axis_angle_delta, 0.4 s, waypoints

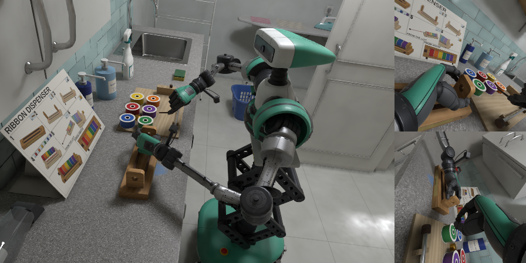R 450 -11 1028, 61 15 -78, 28 88 39, 2, tips 16 34 124, 16 59 125, 7 45 63, -10 43 56, -22 42 51. L 523 112 986, 6 -92 -39, -99 -1 -14, 55, tips 16 -13 125, 24 -84 125, 6 -82 125, -10 -43 56, -22 -42 51. Base. Camera 366 1059 1725, -3 -81 -59, -99 -5 13

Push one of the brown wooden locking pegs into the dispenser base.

right position: -5.3 10.4 -8.1; rotation: -0.52 -0.66 0.54 22.3; gripper: 0.0; thumb: 0.2 1.8 -0.6; index: 0.3 -1.7 -0.7; middle: 0.0 0.0 0.0; ring: 0.0 0.0 0.0; little: 0.0 0.0 0.0
left position: 0.0 0.0 -0.1; rotation: 0.34 -0.89 -0.29 0.1; gripper: 4.0; thumb: -0.1 -2.6 -0.5; index: -0.1 1.4 -0.2; middle: 0.0 1.4 -0.3; ring: 0.0 0.0 0.0; little: 0.1 0.1 0.0
base: 0.0 0.0 0.0
